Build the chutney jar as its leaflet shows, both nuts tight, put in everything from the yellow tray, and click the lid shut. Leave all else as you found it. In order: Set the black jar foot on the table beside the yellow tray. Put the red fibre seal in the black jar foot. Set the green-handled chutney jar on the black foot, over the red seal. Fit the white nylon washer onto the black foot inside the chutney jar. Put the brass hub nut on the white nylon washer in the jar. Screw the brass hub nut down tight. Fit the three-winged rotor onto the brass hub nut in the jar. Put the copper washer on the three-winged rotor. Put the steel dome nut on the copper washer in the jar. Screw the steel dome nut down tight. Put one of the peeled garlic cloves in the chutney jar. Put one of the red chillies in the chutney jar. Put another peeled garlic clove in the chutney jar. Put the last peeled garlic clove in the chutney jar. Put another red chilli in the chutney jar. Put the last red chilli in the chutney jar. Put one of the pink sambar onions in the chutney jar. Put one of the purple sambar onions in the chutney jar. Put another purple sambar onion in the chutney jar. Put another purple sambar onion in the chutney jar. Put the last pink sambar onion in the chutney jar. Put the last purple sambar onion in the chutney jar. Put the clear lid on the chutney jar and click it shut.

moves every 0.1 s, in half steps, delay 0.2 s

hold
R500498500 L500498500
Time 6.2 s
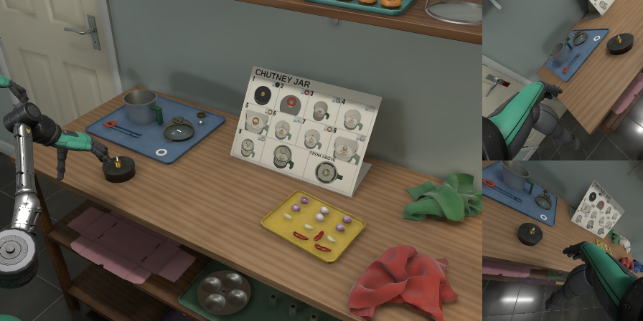C536 R399683489499600500578501562096t515488623i521606624m504606625r487607622l472604602e396667396 L322678562501600500421501438096t515512623i521394624m504394625r487393622l472396602e239686543

hold
Re503506503 Le505506505
hold
Re507514508 Le510510512
Re510516510 L500496500e513512517
R498498500e512520513 Le515516518
Re512518513 Le516514520
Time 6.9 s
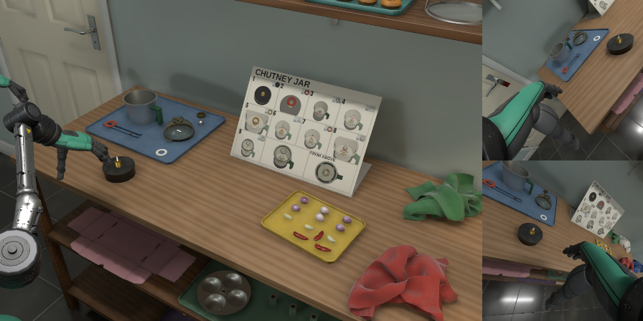C536 R399683489499600500578501562096t515488623i521606624m504606625r487607622l472604602e396669397 L322677562501600500421501438096t515512623i521394624m504394625r487393622l472396602e240687544

Re511520515 L500496500e518514520
Re513524517 Le522516523
Re514526519 Le523516526
Re516528522 Le525518528
Re517528524 Le522514531
